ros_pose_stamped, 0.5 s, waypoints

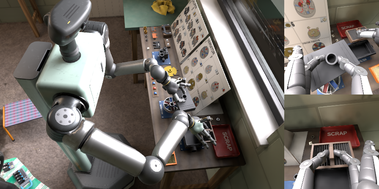R 671 16 111, 71 16 -69, 22 -98 -1, 6, tips 0 -13 144, 23 91 139, 0 11 146, -23 91 139. L 539 181 163, 69 -10 -72, -14 -99 0, 22, tips 0 20 144, 23 -85 143, 0 -19 146, -23 -85 143. Base. Camera 386 -577 1231, -7 57 -82, 99 11 0
right_pose: {position: {x: 0.6710, y: 0.0161, z: 0.1112}, orientation: {x: -0.914, y: -0.099, z: -0.392, w: 0.046}}
right_gripper: {position: 0.0062}
right_thumb: {thumb_x: 0.0000, thumb_y: -0.0130, thumb_z: 0.1442}
right_index: {index_x: 0.0230, index_y: 0.0907, index_z: 0.1389}
right_middle: {middle_x: 0.0000, middle_y: 0.0109, middle_z: 0.1460}
right_ring: {ring_x: -0.0230, ring_y: 0.0907, ring_z: 0.1389}
left_pose: {position: {x: 0.5391, y: 0.1811, z: 0.1628}, orientation: {x: 0.924, y: -0.066, z: 0.375, w: 0.025}}
left_gripper: {position: 0.0218}
left_thumb: {thumb_x: 0.0000, thumb_y: 0.0205, thumb_z: 0.1437}
left_index: {index_x: 0.0230, index_y: -0.0849, index_z: 0.1426}
left_middle: {middle_x: 0.0000, middle_y: -0.0190, middle_z: 0.1456}
left_ring: {ring_x: -0.0230, ring_y: -0.0849, ring_z: 0.1426}
base: {forward: 0.0000, left: 0.0000, turn_left: 0.000}

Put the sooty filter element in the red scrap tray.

right_pose: {position: {x: 0.7371, y: 0.0247, z: 0.0796}, orientation: {x: -0.911, y: -0.109, z: -0.395, w: 0.053}}
right_gripper: {position: 0.0000}
right_thumb: {thumb_x: 0.0000, thumb_y: 0.0045, thumb_z: 0.1352}
right_index: {index_x: 0.0230, index_y: 0.0891, index_z: 0.1401}
right_middle: {middle_x: 0.0000, middle_y: -0.0176, middle_z: 0.1305}
right_ring: {ring_x: -0.0230, ring_y: 0.0891, ring_z: 0.1401}
left_pose: {position: {x: 0.5387, y: 0.1814, z: 0.1632}, orientation: {x: 0.924, y: -0.066, z: 0.375, w: 0.025}}
left_gripper: {position: 0.0074}
left_thumb: {thumb_x: 0.0000, thumb_y: -0.0156, thumb_z: 0.1227}
left_index: {index_x: 0.0230, index_y: -0.0885, index_z: 0.1400}
left_middle: {middle_x: 0.0000, middle_y: 0.0326, middle_z: 0.1061}
left_ring: {ring_x: -0.0230, ring_y: -0.0885, ring_z: 0.1400}
